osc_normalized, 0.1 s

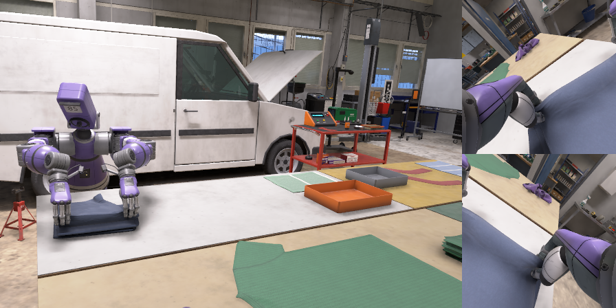R 783 -90 64, 4 0 -100, 100 5 4, 5, tips 17 31 123, 21 50 125, 5 52 125, -13 54 123. L 772 123 65, 5 0 -100, -100 -6 -5, 4, tips 12 -35 124, 21 -53 126, 4 -56 127, -13 -54 123. Base. Camera 2143 -60 615, -89 39 -22, 39 92 5

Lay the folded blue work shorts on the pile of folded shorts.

[0.007, -0.001, 0.005, -0.001, -0.013, 0.000, -0.29, -0.002, -0.042, -0.002, -0.001, 0.052, -0.008, -0.004, 0.035, -0.006, -0.004, 0.024, -0.007, 0.008, 0.005, 0.001, 0.011, -0.015, 0.002, -0.26, 0.000, 0.047, -0.003, -0.003, -0.054, -0.010, 0.000, 0.000, 0.000, 0.002, -0.027, -0.008, 0.000, 0.000, 0.000]
